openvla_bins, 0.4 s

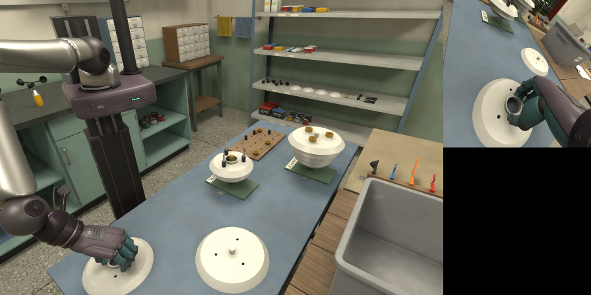R -262 275 619, 2 83 56, 97 -14 17, 39, tips 15 18 124, 21 72 125, 4 71 124, -12 67 121, -28 68 109. Base. Camera 577, -3 -86 -51

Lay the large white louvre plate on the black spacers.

133 106 121 128 132 131 63 128 128 128 128 126 128 127 129 128 128 128 128 128 128 128 128 128 128
